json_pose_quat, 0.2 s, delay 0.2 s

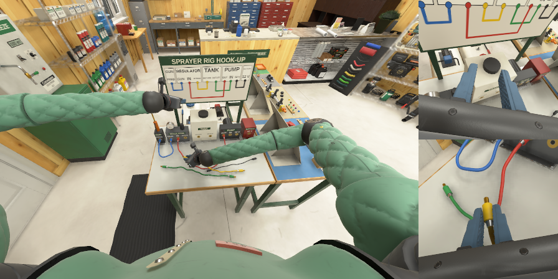R 655 134 80, 45 64 -62, 82 -57 0, 15. L 792 138 422, 80 -38 -47, -42 -91 0, 34. Base. Head -1 48. Camera 145 1 835, 66 -2 -75, -2 -100 0
{"right": {"position": [0.655, 0.134, 0.080], "rotation": [0.202, -0.799, -0.417, -0.385], "gripper": 0.015}, "left": {"position": [0.792, 0.138, 0.422], "rotation": [0.113, 0.836, -0.185, 0.504], "gripper": 0.034}, "base": [0.000, 0.000, 0.000], "head": [-0.023, 0.837]}

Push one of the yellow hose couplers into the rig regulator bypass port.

{"right": {"position": [0.695, 0.144, 0.080], "rotation": [0.137, -0.852, -0.286, -0.415], "gripper": 0.000}}
